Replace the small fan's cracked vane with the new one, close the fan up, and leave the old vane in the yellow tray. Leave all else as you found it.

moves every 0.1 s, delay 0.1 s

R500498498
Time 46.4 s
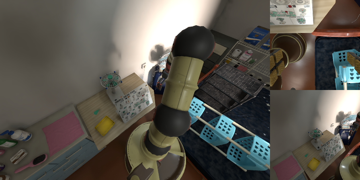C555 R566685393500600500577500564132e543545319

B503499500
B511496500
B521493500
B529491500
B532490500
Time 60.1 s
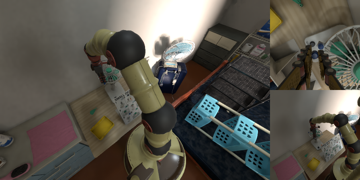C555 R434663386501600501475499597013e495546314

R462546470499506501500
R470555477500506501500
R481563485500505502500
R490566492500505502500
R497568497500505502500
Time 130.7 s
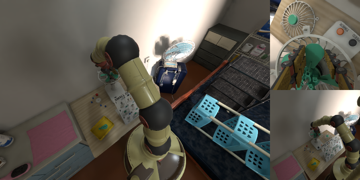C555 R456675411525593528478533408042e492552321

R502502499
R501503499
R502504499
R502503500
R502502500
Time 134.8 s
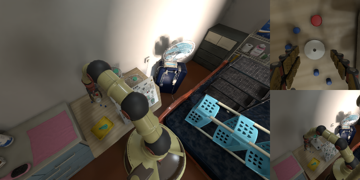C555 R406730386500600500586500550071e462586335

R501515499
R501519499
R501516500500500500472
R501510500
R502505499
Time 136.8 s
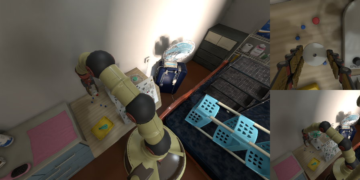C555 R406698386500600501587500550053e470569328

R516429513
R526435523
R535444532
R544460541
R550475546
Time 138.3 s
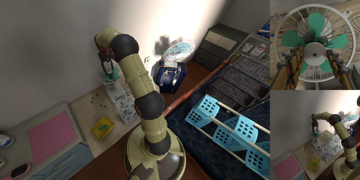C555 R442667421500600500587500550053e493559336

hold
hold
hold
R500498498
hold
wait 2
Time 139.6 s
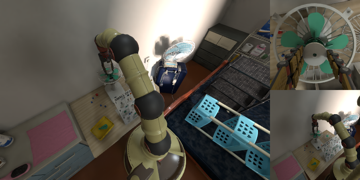C555 R443668422500600500587500550053e492559336

R500502499
R501503499
R501504499
R501505499
R501505499
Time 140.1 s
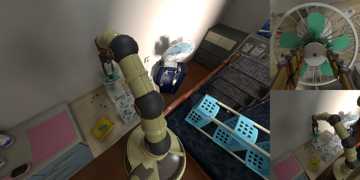C555 R442671422500600500587500550053e492560337

R501504499
R501504499
R501503499
hold
R501500499
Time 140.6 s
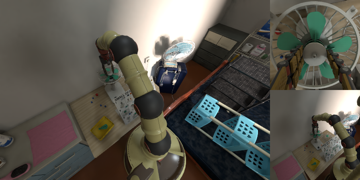C555 R443674422500600500587500550053e492561338

hold
hold
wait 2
R501499499500500500511
hold
hold
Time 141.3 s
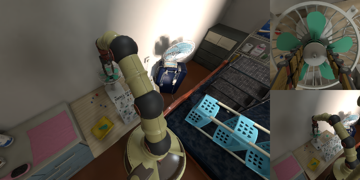C555 R442674422500600500587500550053e491561338

hold
hold
hold
R500496499500500500477
R500487499
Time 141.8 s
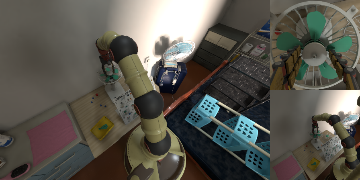C555 R443674421500600500587500550064e491561338

R500478498
R495471496
R486472492
R467480486
R451490479
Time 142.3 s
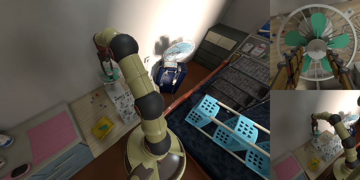C555 R440664420500600500587500550048e491558335

R439499474
R436503472
R439514473
R447527476
R461546482
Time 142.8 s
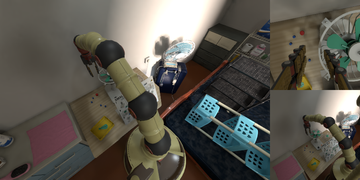C555 R411665409501600500587499550041e478563332

R474559489
R488568495
R496569498
R501570499
R502569500
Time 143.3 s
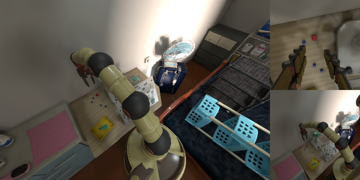C555 R398694403501600499587499550041e466578336

R502566501
R503559501
R503544500
R503528500
R503512501
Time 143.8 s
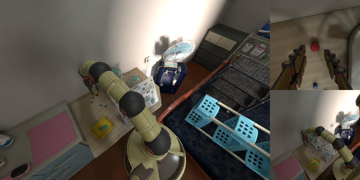C555 R398726402501600499587499550041e460595341

R503504500
Re497503504
hold
hold
R501506500
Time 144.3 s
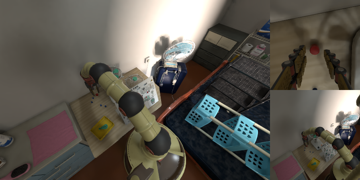C555 R398729403500600500587500550041e459597343

R501513500
R502518499
R501516500500500501472
R501511499
R502504500
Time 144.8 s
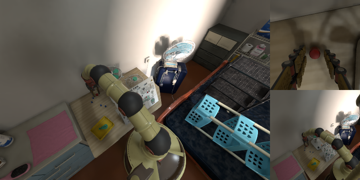C555 R398736403500600500587500550041e458601344

R502500499
hold
hold
hold
hold
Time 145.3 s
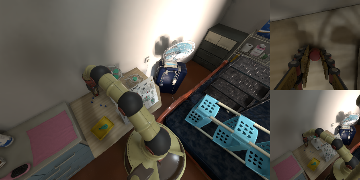C555 R398738403500600500587500550024e458602344

hold
hold
hold
R502498500
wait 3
R501488500
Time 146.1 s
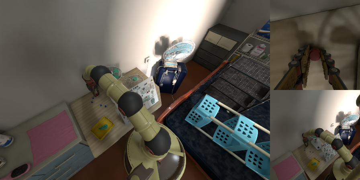C555 R398738403500600500587500550024e458602344

R501475500
R501456500
R502442499
R502431500
R502427499
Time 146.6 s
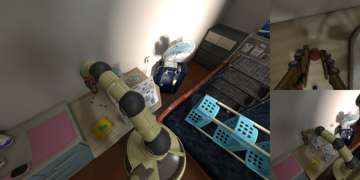C555 R399723402499600500587500550024e461592341

R502426500
R504426501
R510427504
R518429506
R530435511
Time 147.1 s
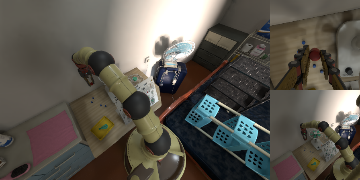C555 R400687403499600500587500550024e469573334

R541443516
R553457522
R561472526
R565486527
R562494526
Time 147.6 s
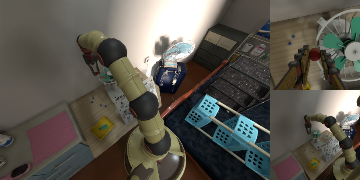C555 R420662412499600500587501550024e483560333

R551501520
R537505515
R520510508
R508512503501500499500
R501509499
